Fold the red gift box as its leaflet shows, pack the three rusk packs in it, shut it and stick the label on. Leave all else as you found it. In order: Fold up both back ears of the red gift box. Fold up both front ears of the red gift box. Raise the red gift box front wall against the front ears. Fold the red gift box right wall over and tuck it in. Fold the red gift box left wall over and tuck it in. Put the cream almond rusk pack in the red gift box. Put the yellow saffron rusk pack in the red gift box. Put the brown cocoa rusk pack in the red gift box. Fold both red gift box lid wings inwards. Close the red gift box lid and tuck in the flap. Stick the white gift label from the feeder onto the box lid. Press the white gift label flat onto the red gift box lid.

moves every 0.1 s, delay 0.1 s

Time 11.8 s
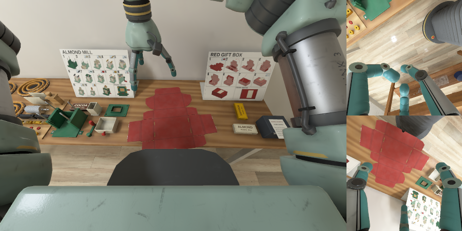C555 R480560336500600500400500499142t500418647i571541647m429541647e548509318 L355578265500600500600500501009t500500647i516491609m484491609e406520311 E500555

Rt500569507i462482510m536479510
Rt500590489i452477507m546473507
Rt500576476i457479502m541475502
Rt500544478i474486499m525485499
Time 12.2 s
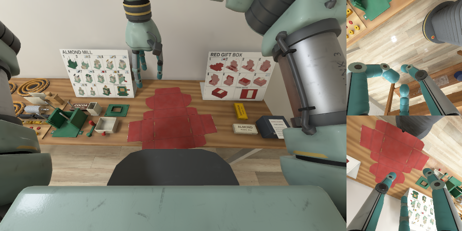C555 R480560336500600500400500499036t500501650i532522657m467519657e548509318 L355578265500600500600500501009t500500647i516491609m483491609e406520311 E500555

Ri492496499m507496500
Rt500505496i498499499m502499499
Rt500495504i493494491m505497491
Rt500480511i496494474m508496474
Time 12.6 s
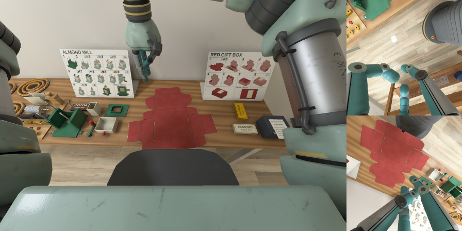C555 R480560336500600500400500499031t500530633i515513655m482509656e548509318 L355578265500600500600500501010t500500647i516491609m483491609e406520311 E500555

Rt500477511i503497458m501500459
Rt500479508i506501465m495503465
Ri504504476m495505476
Rt500489505i503503493m498503491
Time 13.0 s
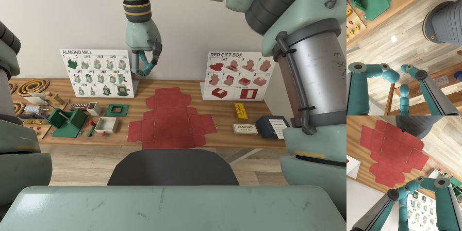C555 R480560336500600500400500499009t500507644i513507615m486507615e548509318 L355578265500600500600500501010t500500647i516491609m483491609e406520311 E500555

Rt500495501i503502497m498502497
Ri502501498m499501498
Rt500499500
R501499499500501501500
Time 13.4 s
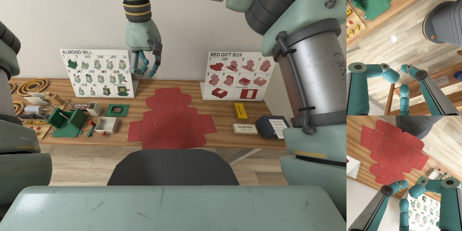C555 R480560336500600500400500499009t500500646i516509609m484509609e548509318 L355578265500600500600500501010t500500647i516491609m483491609e406520311 E500555

R501500501501502501500
R500502503501504502500
R499504505502506503500
R499505507502508505500
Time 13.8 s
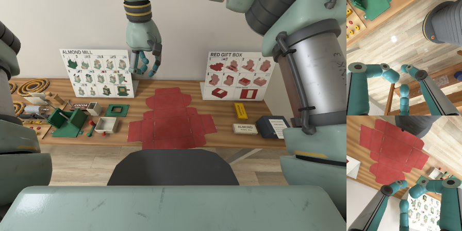C555 R480560337499600501400499501010t500500646i517509609m484509609e549510318 L355578265500600500600500501010t500500647i516491609m483491609e406520311 E500555

R498506509503509506500
R498507511503510507500
R496509512503512508500
R496510515503513510500
